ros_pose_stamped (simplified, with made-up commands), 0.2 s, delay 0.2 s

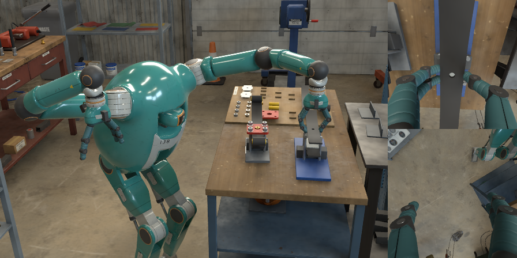R 270 -459 232, 0 0 -100, 0 100 0, 126, tips 0 -75 146, 12 74 147, -12 74 147. L 659 251 136, -2 1 -100, 86 51 -1, 39, tips 0 28 145, 12 -28 146, -12 -28 146. Base. Camera 1372 -1275 886, -60 69 -41, 77 64 -4
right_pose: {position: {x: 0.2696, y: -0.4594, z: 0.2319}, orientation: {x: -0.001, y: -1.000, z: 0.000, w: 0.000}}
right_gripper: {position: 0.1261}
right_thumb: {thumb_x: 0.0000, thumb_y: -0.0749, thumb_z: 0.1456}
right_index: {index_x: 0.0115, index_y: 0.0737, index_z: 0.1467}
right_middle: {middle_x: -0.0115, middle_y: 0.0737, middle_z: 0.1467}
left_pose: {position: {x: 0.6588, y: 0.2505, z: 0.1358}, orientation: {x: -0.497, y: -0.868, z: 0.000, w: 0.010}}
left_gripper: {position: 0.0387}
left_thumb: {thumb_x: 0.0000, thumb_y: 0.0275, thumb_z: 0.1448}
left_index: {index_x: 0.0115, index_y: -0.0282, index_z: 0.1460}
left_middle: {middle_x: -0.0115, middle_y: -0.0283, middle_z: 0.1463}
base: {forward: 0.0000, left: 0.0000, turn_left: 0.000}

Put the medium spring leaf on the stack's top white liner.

right_pose: {position: {x: 0.2692, y: -0.4594, z: 0.2319}, orientation: {x: -0.001, y: -1.000, z: 0.000, w: 0.000}}
right_index: {index_x: 0.0115, index_y: 0.0736, index_z: 0.1468}
left_pose: {position: {x: 0.6589, y: 0.2511, z: 0.1284}, orientation: {x: -0.497, y: -0.868, z: 0.000, w: 0.010}}
left_gripper: {position: 0.0237}
left_thumb: {thumb_x: 0.0000, thumb_y: -0.0005, thumb_z: 0.1338}
left_index: {index_x: 0.0115, index_y: -0.0056, index_z: 0.1390}
left_middle: {middle_x: -0.0115, middle_y: -0.0055, middle_z: 0.1392}
